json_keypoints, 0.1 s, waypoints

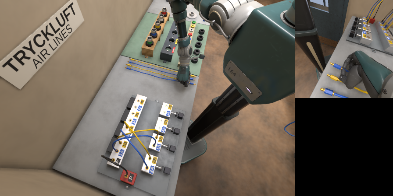R -4 -253 33, -34 21 -92, 71 69 -10, 0, tips 18 37 107, 19 53 108, 7 44 64, -10 41 57, -21 40 52. Base. Camera 476 132 821, -20 -43 -88, -92 40 2
{"arm": {"points": [36.7, -278.8, 142.6, -10.8, -260.4, 33.5, 3.4, -246.5, 31.5], "thumb": [18.4, 36.8, 107.2], "index": [19.5, 53.2, 107.6], "middle": [6.7, 44.2, 63.8], "ring": [-9.6, 41.4, 57.3], "little": [-21.3, 40.5, 51.9]}, "base": [0.0, 0.0, 0.000]}

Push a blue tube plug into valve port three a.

{"arm": {"points": [37.0, -279.2, 142.7, -10.5, -260.7, 33.6, 3.7, -246.8, 31.6], "thumb": [18.3, 42.2, 104.8], "index": [20.0, 49.3, 106.0], "middle": [6.7, 44.6, 63.7], "ring": [-9.7, 41.5, 57.1], "little": [-20.8, 40.0, 52.1]}, "base": [0.2, 0.2, 0.000]}
